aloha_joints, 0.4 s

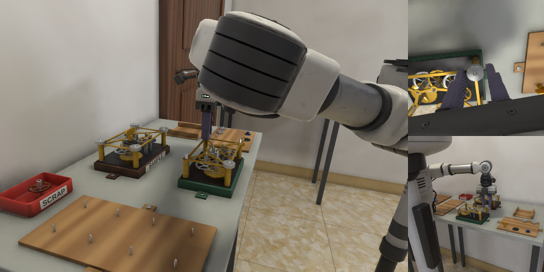R joints -46 104 79 119 73 92 99, 637 -108 81, 0 0 -100, 12 -99 0, 30. Torso joints 525. Base. Camera 470 513 294, 25 -91 -33, -96 -29 6
[-0.809, 1.815, 1.383, 2.073, 1.271, 1.612, 1.729, 0.28, 0.525, 0.000, 0.000, 0.000]

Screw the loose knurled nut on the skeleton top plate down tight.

[-0.821, 1.897, 1.429, 2.076, 1.228, 1.535, 0.776, 0.28, 0.525, 0.000, 0.000, 0.000]
